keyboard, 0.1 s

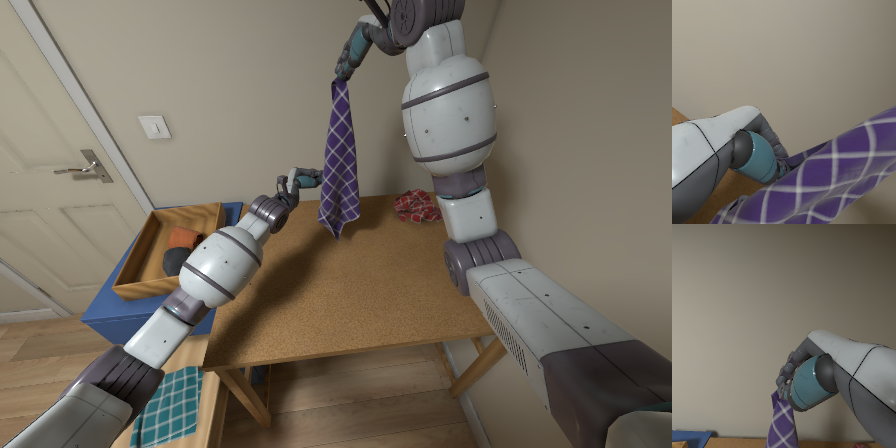R 17 126 693, -54 76 36, 13 -35 93, 0, tips 21 56 150, 30 68 153, 5 69 153. L -32 429 722, 88 14 45, 45 1 -89, 0, tips 17 -51 153, 26 -63 155, 6 -63 155. Base. Head -7 41. Camera 1506, 0 66 75, 100 0 0

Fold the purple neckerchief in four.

R> d3 w2 i1 l1 L> a5 r1 s3 q1 j2
